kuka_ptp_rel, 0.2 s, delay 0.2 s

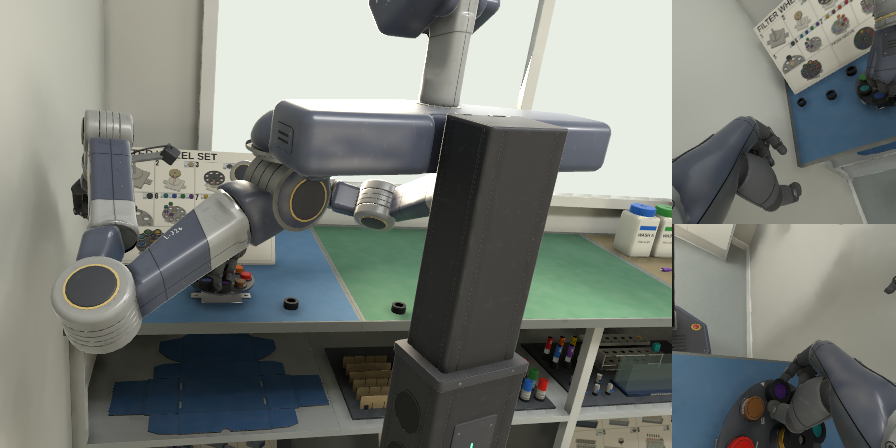R joints -20 68 -55 34 86 -87 -88, 447 173 62, 0 1 -100, -70 72 1, 15, tips 16 26 124, 15 67 125, 7 45 62, -10 43 56, -22 42 51. L joints 102 69 -65 115 76 -84 5, 371 419 217, 0 1 -100, -100 0 0, 26, tips 15 -18 125, 15 -75 125, 7 -43 74, -10 -40 66, -22 -39 60. Torso joints 612. Base. Camera -666 556 613, 82 -48 -32, -47 -88 11

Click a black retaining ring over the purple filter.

R: PTP_REL {A1 -0.05, A2 -0.02, A3 0.02, A4 -0.14, A5 -0.01, A6 0.04, A7 -0.10}
R: GRIP(0.5)
